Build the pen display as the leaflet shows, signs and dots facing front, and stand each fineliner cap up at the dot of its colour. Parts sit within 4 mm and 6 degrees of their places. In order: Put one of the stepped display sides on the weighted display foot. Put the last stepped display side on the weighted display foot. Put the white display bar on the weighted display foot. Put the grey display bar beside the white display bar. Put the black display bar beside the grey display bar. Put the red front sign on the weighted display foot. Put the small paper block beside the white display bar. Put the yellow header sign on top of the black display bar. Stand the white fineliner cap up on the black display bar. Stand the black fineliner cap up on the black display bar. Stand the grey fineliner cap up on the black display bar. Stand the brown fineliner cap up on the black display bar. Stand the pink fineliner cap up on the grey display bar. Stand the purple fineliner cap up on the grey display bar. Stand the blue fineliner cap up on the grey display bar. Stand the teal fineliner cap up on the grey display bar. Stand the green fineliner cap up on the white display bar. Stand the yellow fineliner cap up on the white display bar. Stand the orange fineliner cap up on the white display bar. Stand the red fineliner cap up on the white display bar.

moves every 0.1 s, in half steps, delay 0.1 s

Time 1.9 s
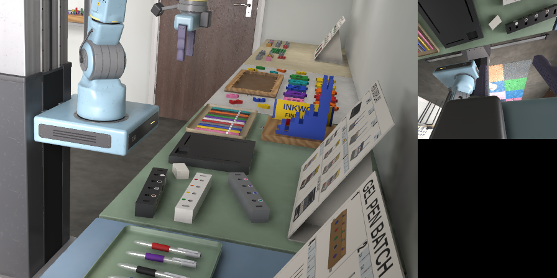C519 R492555554500600499479500402072e441479612

hold
B500505500
B500517500
B500532500
B500544500
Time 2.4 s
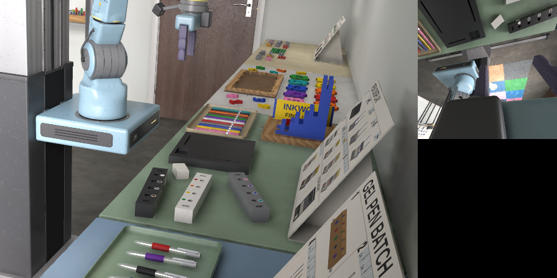C519 R494555560500600500479500402072e443479619

B500551500
B500551500
B500543500
B500531500
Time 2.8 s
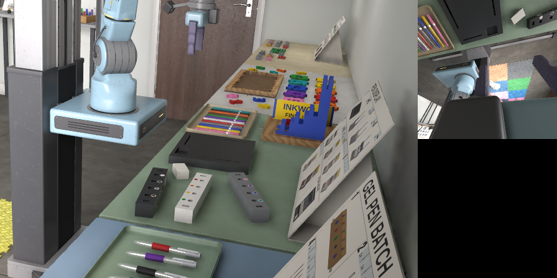C519 R498555582500600499479499402072e447479640

B500515500
hold
hold
hold
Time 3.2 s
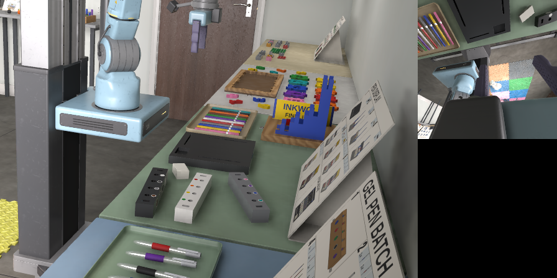C519 R499555585500600499478500402072e448479644

hold
hold
R512490504500510500460
R526482511500524500460
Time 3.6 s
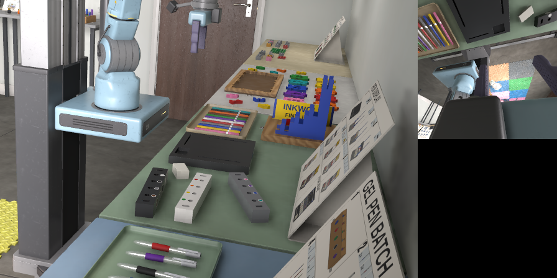C519 R500554585501600499475500403072e448479643

R545486518500542500460
R560492523500556500460
R570496526500564500465
R570500526500566500500
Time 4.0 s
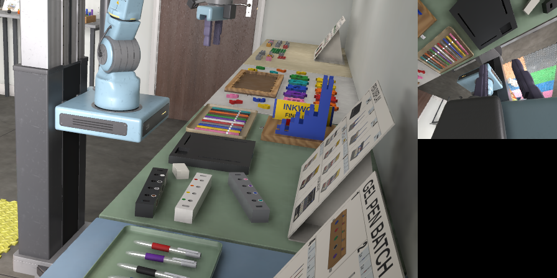C519 R510551589501600499446500416033e451479643

R569502527500566500500
R569506527500566500500
R571506528500566500500
R570508526500566500500
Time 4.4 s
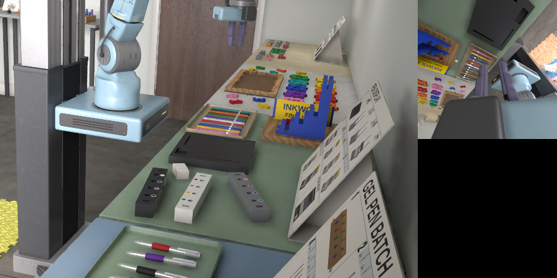C519 R525552595500600499412500453019e459482641

R569508527500566500500
R569508527500566500500
R569510527500566500500
R571512528500566500500
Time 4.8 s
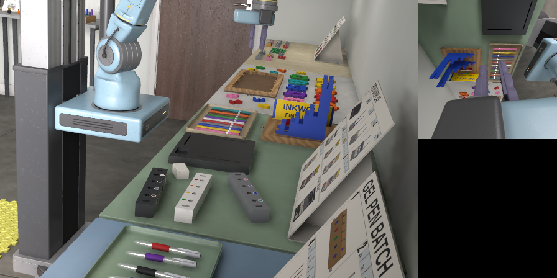C519 R540554601500600499400500501019e470485640

R570512526500566500500
R570512526499566497500
R569514527499566497500
R569514527500566500500e554532504
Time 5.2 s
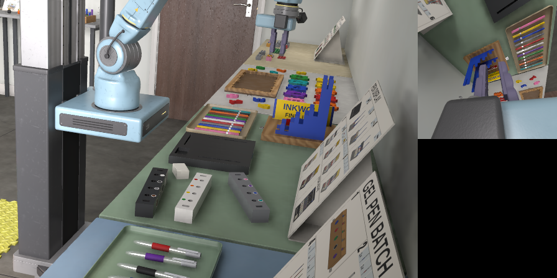C519 R556556608500600500413500550019e482491641

R570514526500566500500
R572516526498564499500
R570518530498566499500
R571520528501566498500
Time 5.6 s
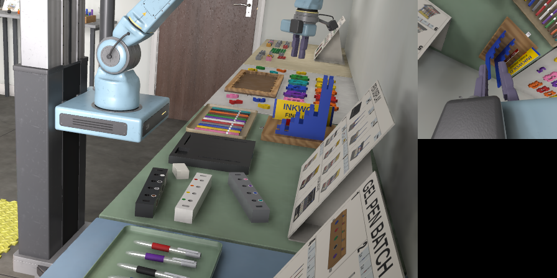C519 R573560615499600500454500589019e498501645

R570520526501564498500
R570524526498564499500
R566528524498562499500
R556528521499556497500
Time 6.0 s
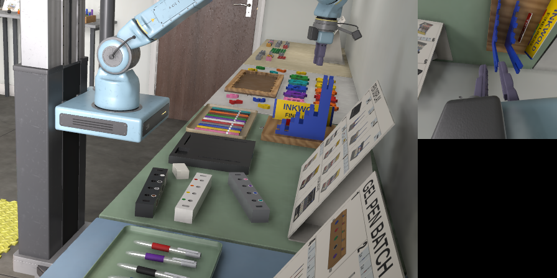C519 R587564620500600500495500600019e509510647

R541526516499540497500
R525524508500522500500
R510514503500510500500
hold
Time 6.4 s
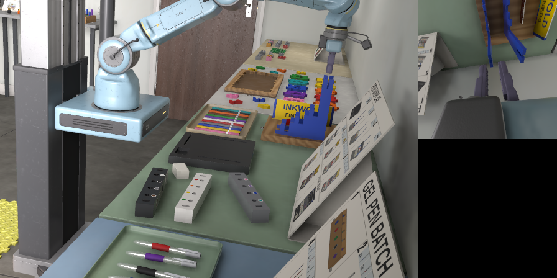C519 R594570623500600500521500598019e517521649

hold
hold
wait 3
R501500498
hold
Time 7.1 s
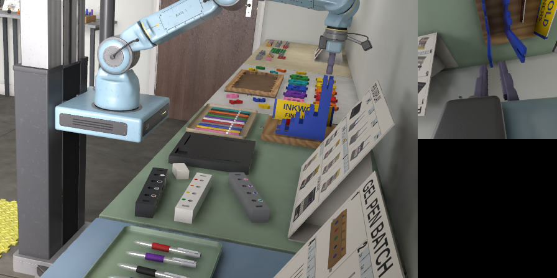C519 R594570623500600500521500598019e517521649

hold
hold
R498510499
R498522499
R500536500
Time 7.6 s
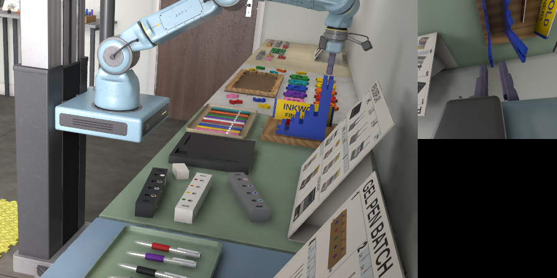C519 R594571623500600500521500598019e517521649

R500548500
R500548500
R500542500501500498500
R500530500
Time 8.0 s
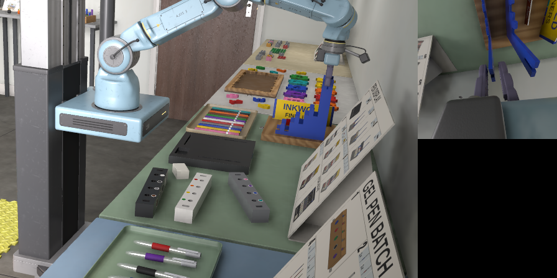C519 R594580623500600500521500598019e518522649

R499518502500500500494
R500508504
R502502505
hold
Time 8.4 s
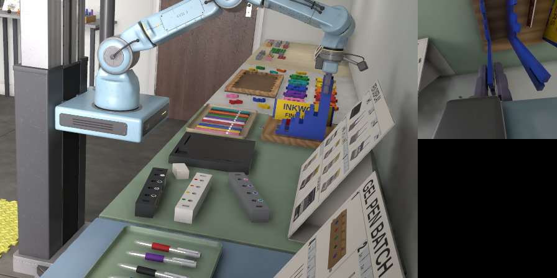C519 R594585623500600500521500598013e518522650

R501498503
R499500502500500500488
hold
R500500500
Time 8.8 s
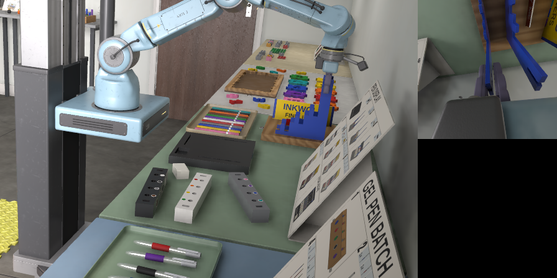C519 R594585624501600500521500598006e518522650

hold
hold
hold
R500498500
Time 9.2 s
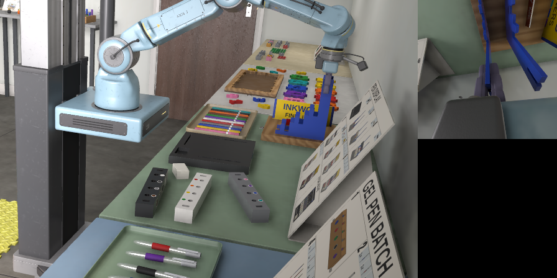C519 R594585624501600500521500598006e518522650

R500492500
R500482500
R500470500
R500462500
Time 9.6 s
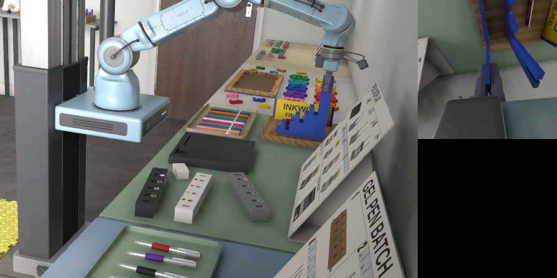C519 R594583624501600500521500598006e518522650

R500468500
R500478500
R501490498
R500496500
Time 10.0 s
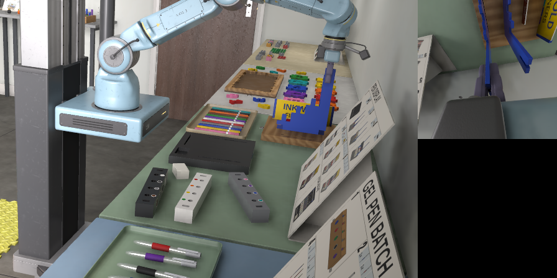C519 R594576624501600500521500598006e517521650

hold
hold
hold
R487486487
R470474470e476470481
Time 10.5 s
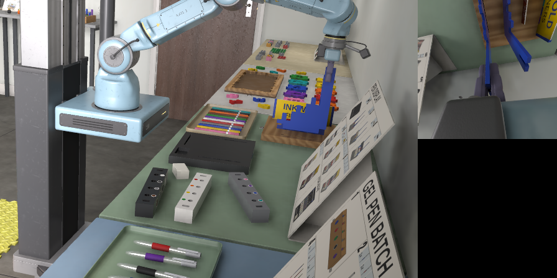C519 R594576624500600500521500598006e517520650

R443472443
R422478424502498501500
R409484413
R408490410500498500500
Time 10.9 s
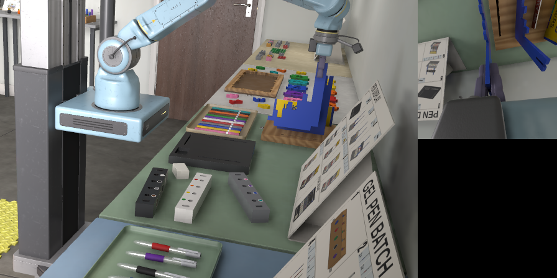C519 R581570610501600500520500598006e506509643

R408498410
R408500410499498502500
R410504411501498503500
R410506411502498501500
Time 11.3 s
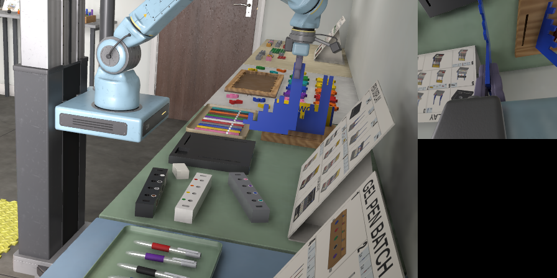C519 R561570590500600500519500598006e495502635

R408510410
R410514411500498500500
R416522416e466498452
R424526424
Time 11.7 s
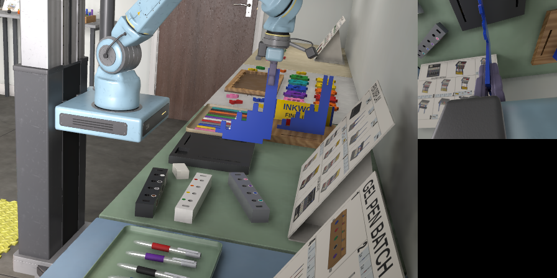C519 R541573570501600500517500599006e487500626

R447528449
R471526472499498502500
R489514490
hold
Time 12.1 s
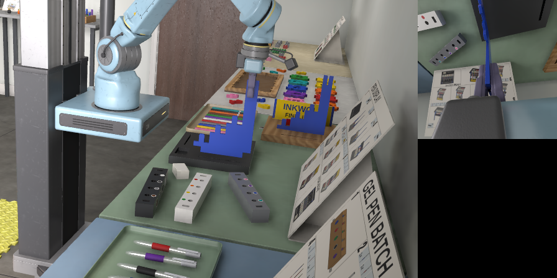C519 R532578560500600500516500599006e485501621

hold
R502500501
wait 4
R502500501
hold
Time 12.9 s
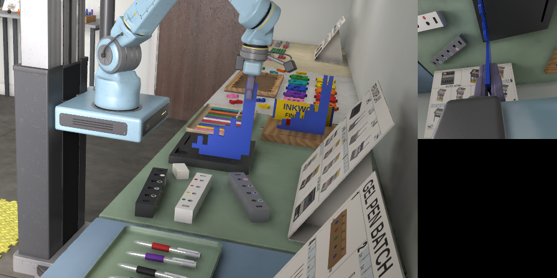C519 R531579560500600500516500599006e486501621

hold
hold
R499502502
R499506502
R500508500
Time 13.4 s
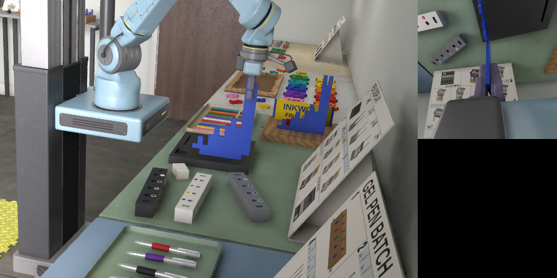C519 R531579560500600500516500599006e486501621

R500510500
R500510500
R500508500
R500508500
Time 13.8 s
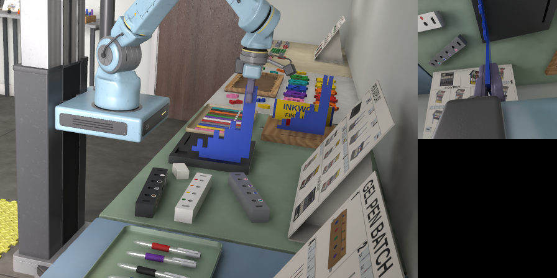C519 R531581560500600500516500599006e486501621

R500510500
R500510500
R500510500
R500508500
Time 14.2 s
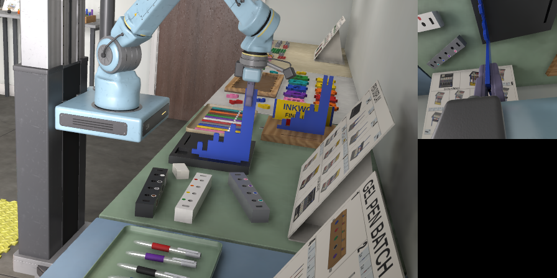C519 R532583560500600500516500599006e487502620

R500504500
R500502500500500500510
R500502500500500500509
hold
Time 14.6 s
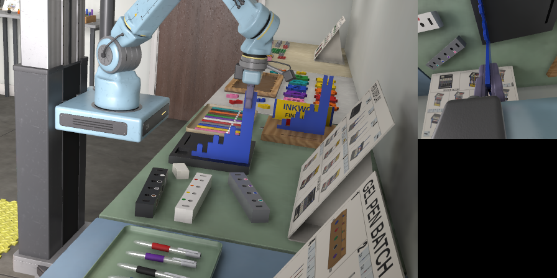C519 R532585560500600500516500599012e487502620

hold
R498498499
R497498496
R498498495
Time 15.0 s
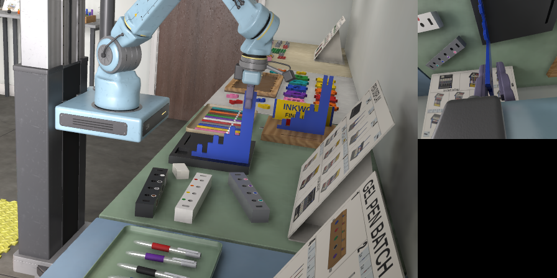C519 R531585560500600500516500599015e487502620

hold
hold
hold
R502484501
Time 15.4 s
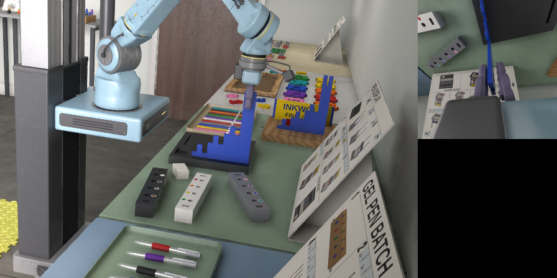C519 R531585559500600500516500599015e487503620

R504466502
R502442501
R505430507500500500503
R532436536
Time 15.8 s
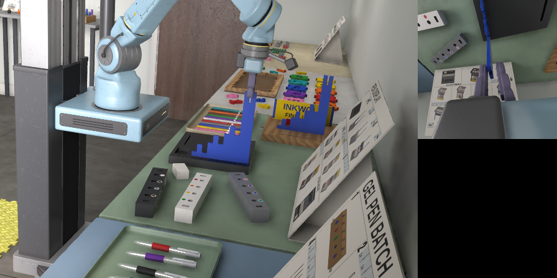C519 R532573560500600500516500599015e485500622

R559452567500502500500
R573470583
R576478586500502500500
R577486587e523502536
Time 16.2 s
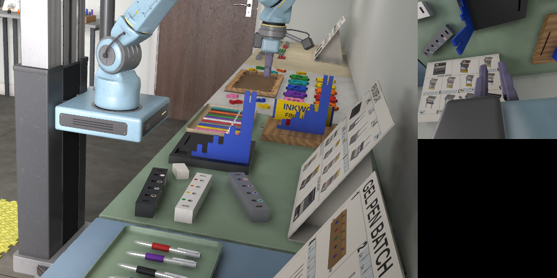C519 R546565577500600500517500598018e489498632

R577492587500502500500
R576494586
R577494589501502498500
R577496589
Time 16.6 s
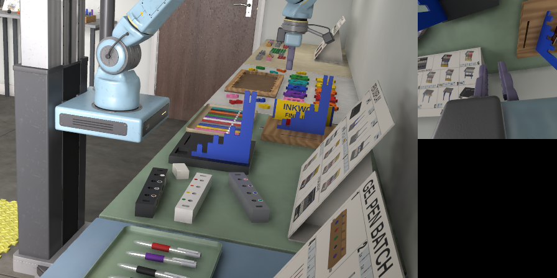C519 R561564594500600500519500598018e493499638

R577500589500502500500
R578502590
R577504587
R577506587501502498500
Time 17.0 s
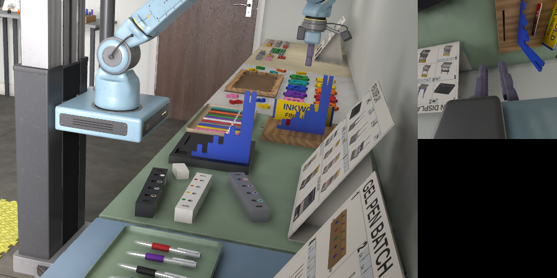C519 R580563616500600500520500598018e505507648

R576510586
R569516581
R561522570
R542522550500502500500
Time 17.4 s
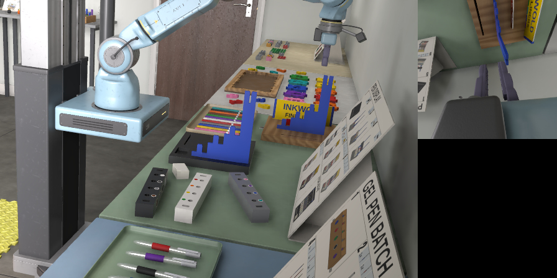C519 R595567634501600500521499598018e516518654

R524520528
R509512509
hold
hold
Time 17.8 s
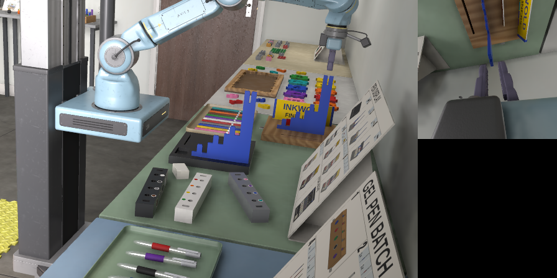C519 R598569637501600500522499598018e518521656

hold
R498510499
R498522499500498500500
R500538500
R500550500
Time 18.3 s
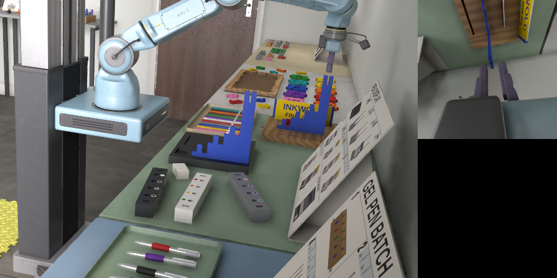C519 R598572637501600500521499598018e518521656

R498550499
R498542499e503502495
R500530500
R500518500500500500494
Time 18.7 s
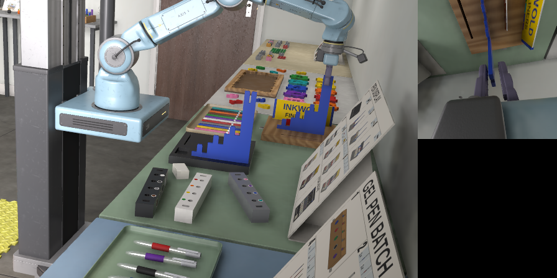C519 R597582637501600500521499598018e519522656

R500508504
R502502505
hold
R501500503
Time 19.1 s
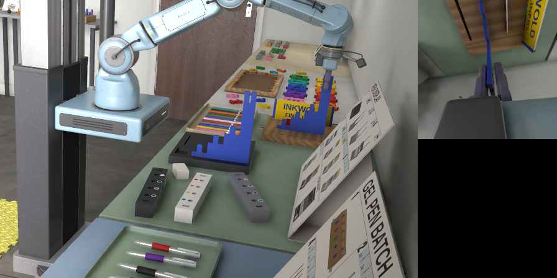C519 R598585638501600501521499598012e519522656

R499500502500500500488
hold
hold
hold
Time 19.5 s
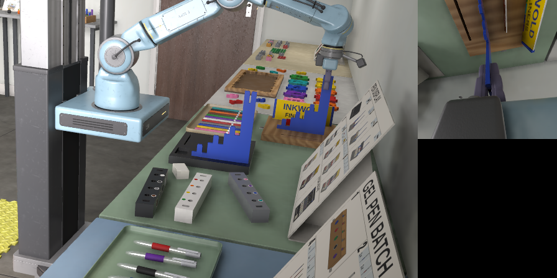C519 R598585638501600500521499598006e519522656

hold
hold
R500498500
R500492500
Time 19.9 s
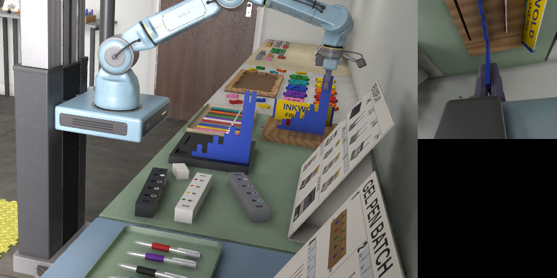C519 R598585638501600500521499598006e519522656

R500482500
R500470500
R500462500
R500466500
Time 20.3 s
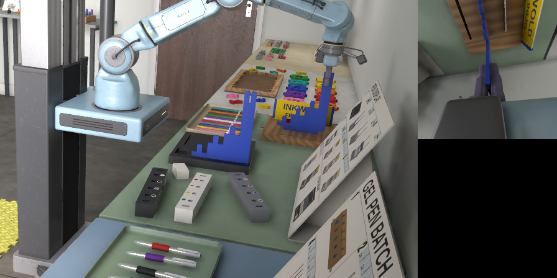C519 R598580638501600500521499598006e518521656

R500478500
R500490500
hold
hold
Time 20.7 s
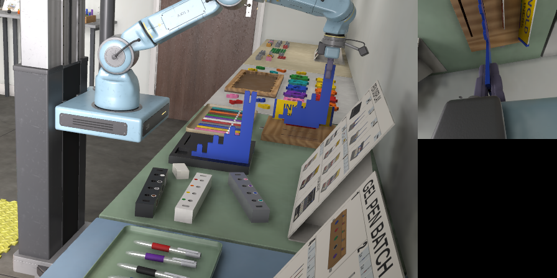C519 R598576638501600500521499598006e518521656

hold
R488486492
R471474481
R440470464500498500500
R414476449
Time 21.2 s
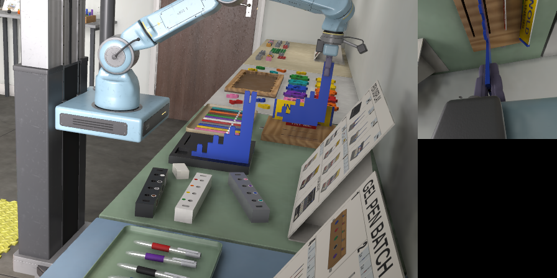C519 R595573636501600500521500598006e516517656

R397484438
R395492437500498500500
R397500438
R397504438501498503500
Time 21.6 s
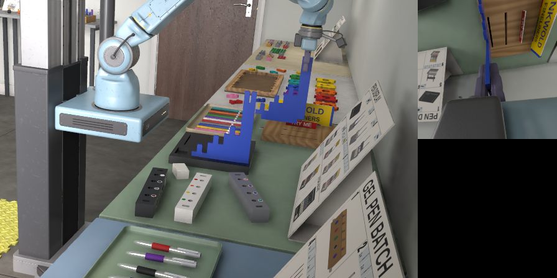C519 R571570622502600500519500598006e496498652

R397510438501498503500
R399514439e441466475
R405522444500498500500
R417528450
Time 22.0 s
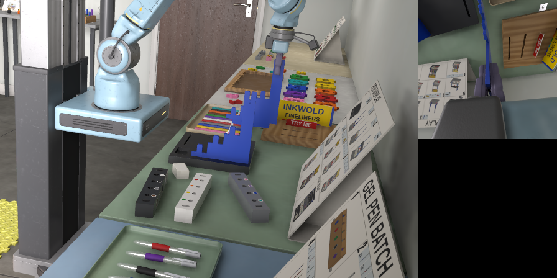C519 R549573608501600500518500598006e484490647

R444528468
R470524483
R489516495499498502500
R496506498
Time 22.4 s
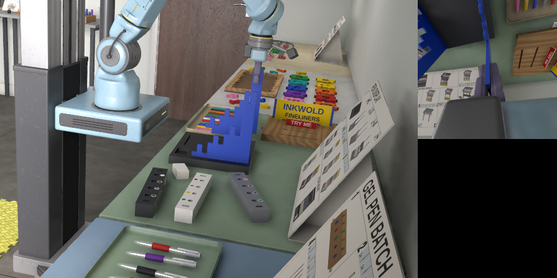C519 R539579602501600500517500599006e481489645

hold
hold
R500500500
R500504500
R500508500
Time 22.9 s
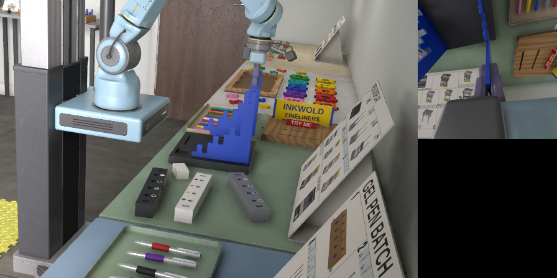C519 R538580602501600500516500599006e482490645

R500510500
R500510500
R500508500
R500508500
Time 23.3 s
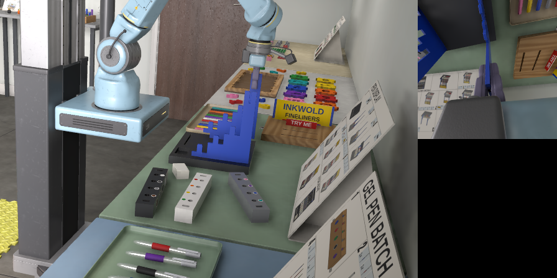C519 R539582602501600500516500599006e482490645

R500510500500500500500
R500510500
R500510500
R500508500
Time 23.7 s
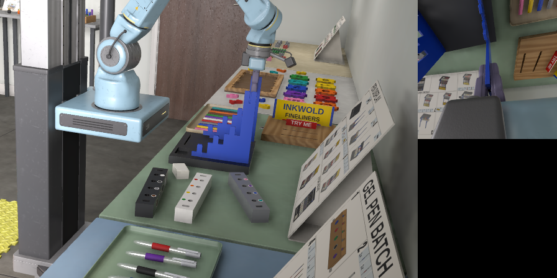C519 R539584602500600500516500599006e484491644

hold
R500502500500500500510
R499502502500500500509
hold
